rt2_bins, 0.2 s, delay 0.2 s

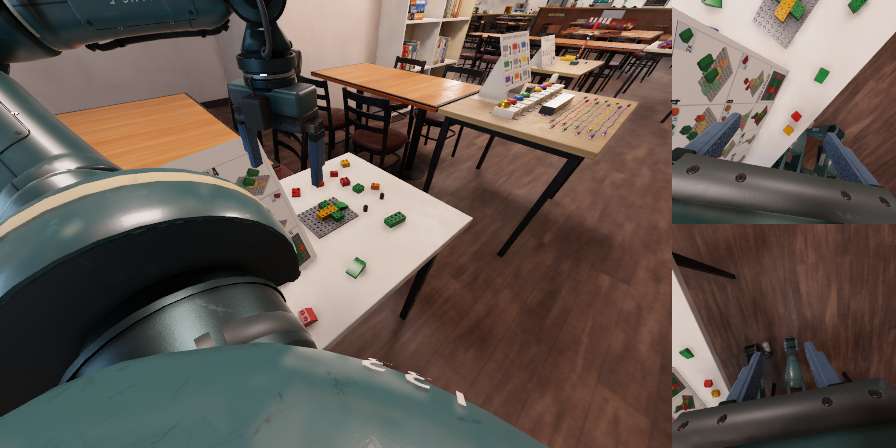R 447 -144 341, 0 -1 -100, 4 -100 1, 54. L 236 377 309, 0 0 -100, 40 -92 0, 110. Base. Head 50 44. Camera 82 63 504, 47 55 -69, 77 -64 0

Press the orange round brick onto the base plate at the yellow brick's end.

0 128 128 128 128 128 128 130 134 166 140 128 128 146 97 128 128 128 128 128
